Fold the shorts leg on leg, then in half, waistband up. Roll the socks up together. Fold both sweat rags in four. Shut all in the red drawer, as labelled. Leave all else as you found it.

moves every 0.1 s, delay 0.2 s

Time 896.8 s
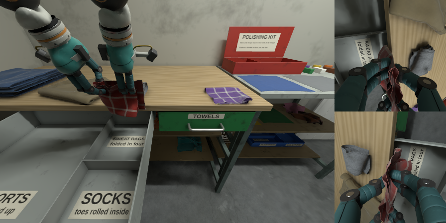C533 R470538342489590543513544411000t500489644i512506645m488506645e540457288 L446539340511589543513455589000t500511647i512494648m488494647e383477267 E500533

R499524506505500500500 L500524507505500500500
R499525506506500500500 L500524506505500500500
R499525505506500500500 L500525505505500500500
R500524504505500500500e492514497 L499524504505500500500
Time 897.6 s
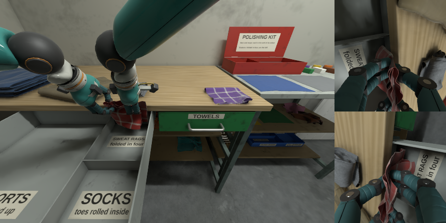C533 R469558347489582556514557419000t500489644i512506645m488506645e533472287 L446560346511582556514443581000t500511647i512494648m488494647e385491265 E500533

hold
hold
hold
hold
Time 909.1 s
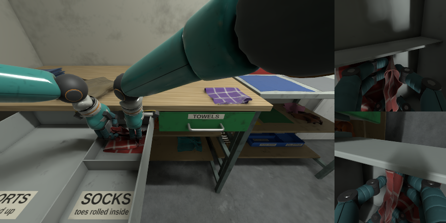C533 R470582342489593536513537408015t500483645i512516646m488515646e525494275 L447583340511593536513463592014t500516645i512486646m488485646e396499267 E500533

R501488500506500500500e506482508 L501487501507500500500
R501484498504500500500 L500484498504500500500
R500480497 L500481497
R500479497 L500479497
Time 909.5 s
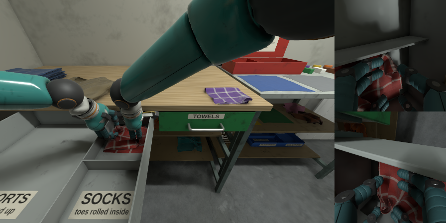C533 R469581345489587548513549414024t500479646i512520647m488520646e526490281 L446582344511587548513451586024t500521645i512480646m488480646e392502266 E500533

R500475497 L500474497
R500472496499500500500 L500472496
R500468496498500500500 L501469495498500500500
R500467494496500500500e508471506 L500467494496500500500
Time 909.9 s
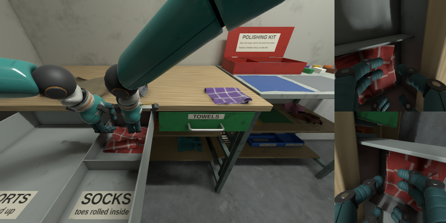C533 R471570342489587549513550414024t500479646i512520647m488520646e531478282 L447571340511586549513450585024t500521645i512480646m488480646e390495263 E500533

R500464491494500500500e509469505 L500463491494500500500
R500462487493500500500e511470504 L500462487493500500500
R500462485493500500500e511472502 L501462485493500500500
R500467485493500500500e510476501 L501467485493500500500
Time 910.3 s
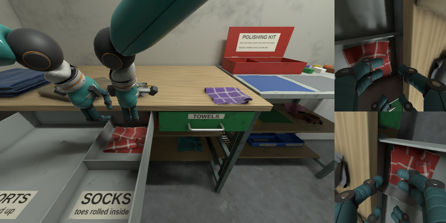C533 R469557341489589545513546412024t500479646i512520647m488520646e533467287 L446558339511589545513454588024t500521645i512480646m488480646e384488266 E500533

R500480491 L500480491
R500494497498500500500 L500494497
hold
hold
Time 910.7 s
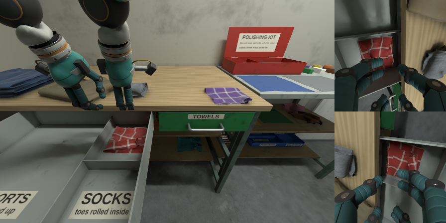C533 R471542333489592537513538408024t500479646i512520647m488520646e539455286 L447543331511592537513462591024t500521645i512480646m488480646e384477263 E500533

R506499500t500496500i500504500m500504500 L503502500498500500500t500505500i500495500m500495500
R514498500t500487500i500512500m500512500 L506505499497499501500t500512500i500488500m500488500
R523496501t500483500i500517500m500517500 L510509498496497502500
R529495502 L513512498494497502500
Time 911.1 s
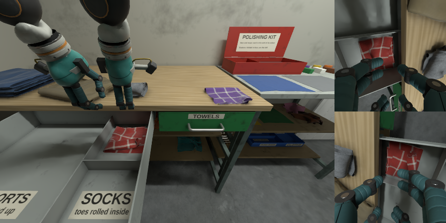C533 R470543335489593536513537408025t500478646i512521647m488521646e538457288 L446545333511593536513463592026t500522645i512479646m488479646e383479266 E500533

R531495502 L513513498493497502500
R531495501e526487501 L513515499494497502500
R530495501 L514516499494497502500
R530494501t500499500 L514517499494497502500
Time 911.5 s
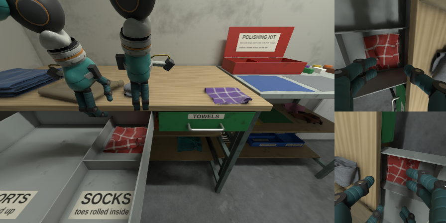C533 R481541335489592536513538408057t500462646i512536647m488536646e549453289 L451550332507596528510471595047t500533645i512468646m488469647e388482271 E500533

R531495502 L514517499494497502500
R531495502 L515518499494497502500
R531496501 L516520500494497502500
R531496502500501499500e523491495 L517522500493497501500
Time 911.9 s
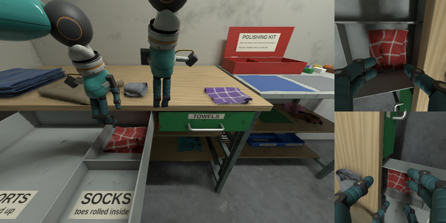C533 R495539336489592537513538408059t500461646i512537647m488538646e561448289 L457557332503598520507480598048t500533645i512468646m488468647e397486276 E500533

R531496502e522491494 L517524500493497500500
R530495502500501500500e523492493 L515525500493497500500
R531495503500501500500 L511526500494498500500
R529495504500502499500 L508525500496499500500
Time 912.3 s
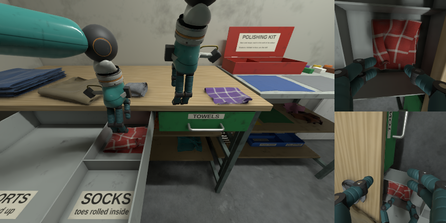C533 R508537337490592537513538408059t500461646i512537647m488538646e572445287 L464566331500600510503490600048t500533645i512468646m488468647e407492280 E500533

R524497504 L504521500
R517497503 L501516501
R508498502 L500508501
R502499501500501500500
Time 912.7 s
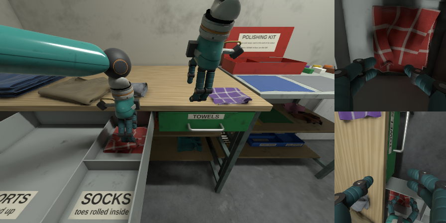C533 R522533336491592537511538408059t500461646i512537647m488538646e582441282 L469575329500600503500497600048t500533645i512468646m488468647e416496279 E500533

L500500500
hold
hold
hold
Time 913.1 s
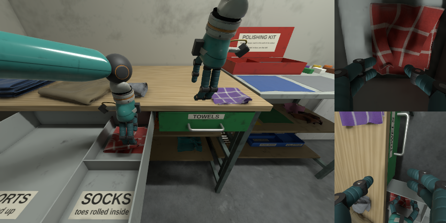C533 R524533337491592537510538408059t500461646i512537647m488538646e584441281 L470577329500600503500497600048t500533645i512468646m488468647e417497279 E500533

L500501500
L500503500500499500500
L500505500
L500506501
L500506501
L500506500
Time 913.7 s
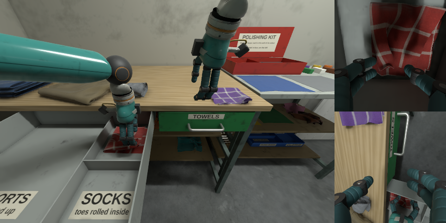C533 R524533337491592537510538408059t500461646i512537647m488538646e584441281 L469578329500600503500497600048t500533645i512468646m488468647e417497278 E500533

L500506500
L500506500
L500506500
L500506500
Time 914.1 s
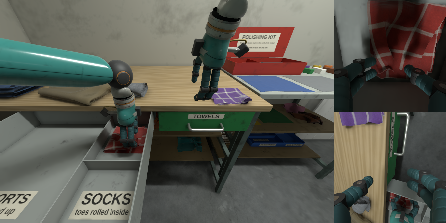C533 R524533337491592537510538408059t500461646i512537647m488538646e584441281 L470581329500600503500497600048t500533645i512468646m488468647e419499278 E500533

L500505500
L500505500
L500506500
L500506500
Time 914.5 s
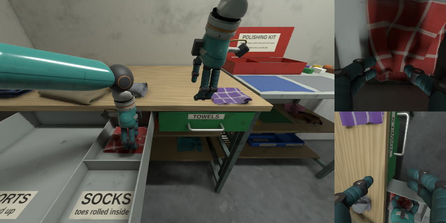C533 R524533337491592537510538408059t500461646i512537647m488538646e584441281 L470583329500600503500497600048t500533645i512468646m488468647e419500278 E500533

L500505501
L500504501
L500503500
L500503499
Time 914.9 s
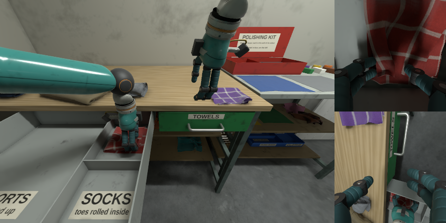C533 R524533337491592537510538408059t500461646i512537647m488538646e584441281 L470586330500600503500497600048t500533645i512468646m488468647e421501278 E500533

L500504500
L500500500
hold
hold
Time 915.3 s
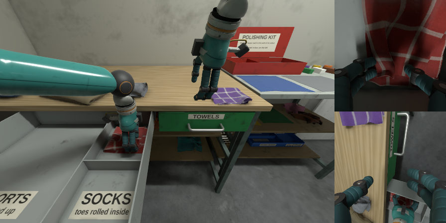C533 R524532337491592537510538408059t500461646i512537647m488538646e584441281 L470587330500600503500497600048t500533645i512468646m488468646e421502277 E500533

hold
hold
hold
hold
L500501500501500500500
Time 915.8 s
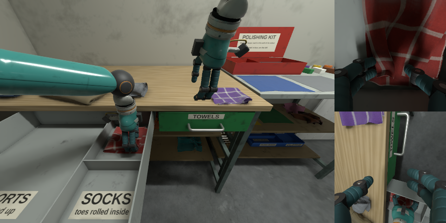C533 R524533337491592537510538408059t500461646i512537647m488538646e584441282 L470587330500600503500497600048t500533645i512468646m488468646e421502277 E500533

L500501500502500500500
L500502499503500501500
L500502499503500501500
Li500500501m500499501
hold
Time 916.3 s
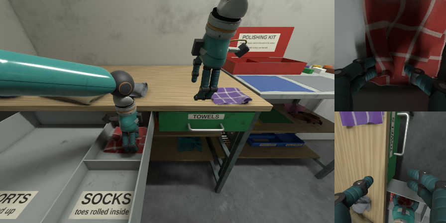C533 R524532337491592537510538408059t500461646i512537647m488538646e584441282 L470587330500600506500494600048t500533645i512468646m488468646e420502277 E500533

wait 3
Lm500498501
L499502501498500499500
L499502501496501499500
L500502501496500500500i500499500
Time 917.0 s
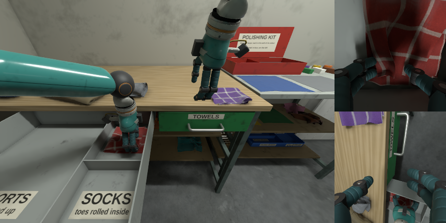C533 R524533337491592537510538408059t500461646i512537647m488538646e584441282 L470587330499600507500493600047t500533645i512468647m488469646e420502277 E500533

L500502500496500500500
hold
hold
Lm500498500
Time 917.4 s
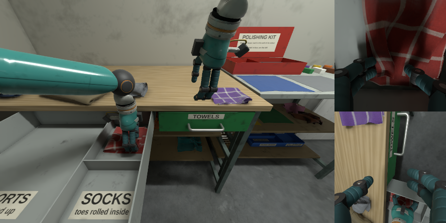C533 R524533337491592537510538408059t500461646i512537647m488538646e584441282 L470587330500600500500500600048t500533645i512468647m488468647e422502278 E500533

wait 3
L500502500
Lt500500501
hold
hold
Lt500507500i500493500m500493500
L500501501t500518500i500482500m500482500
L500501502499500501500t500522499i500478499m500478499
